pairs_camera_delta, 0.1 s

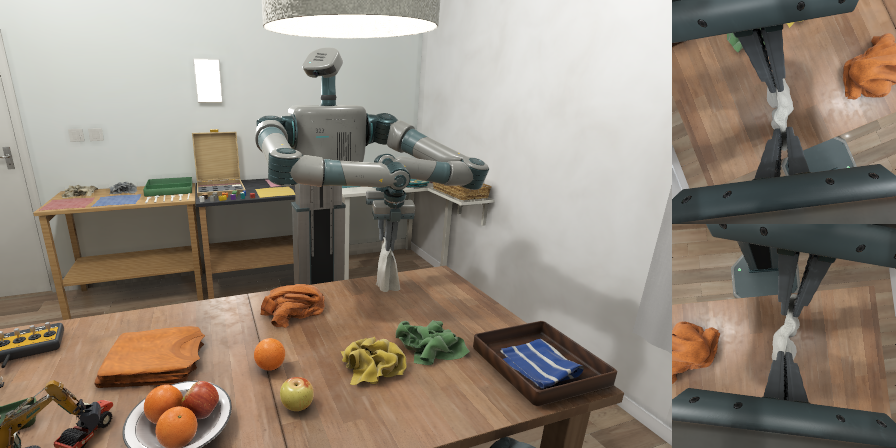R 181 76 1388, -2 86 51, 100 -2 6, 2. L 174 47 1476, 1 99 12, -100 1 -6, 10. Base. Camera 712, 0 -95 -32

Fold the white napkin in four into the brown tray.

R: position x=-5 y=-15 z=-12 rotation rx=+0.0 ry=+9.0 rz=+3.1 grip=-2 | L: position x=+10 y=-14 z=-13 rotation rx=+0.0 ry=+8.5 rz=+2.9 grip=-4 | base forward=+0 left=+0 turn_left=+0.0
